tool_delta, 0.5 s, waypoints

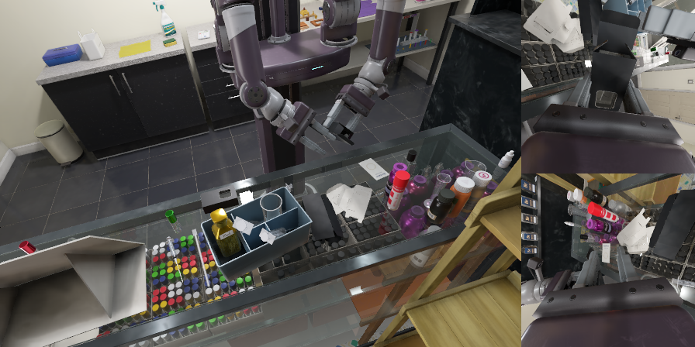R 111 489 581, 75 65 -14, -62 61 -50, 33. L 163 530 690, -61 61 -51, -76 -63 15, 55. Base. Camera 682, -8 70 71, 99 11 0

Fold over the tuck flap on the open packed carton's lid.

R504476559502500499500 L500500500500500500496
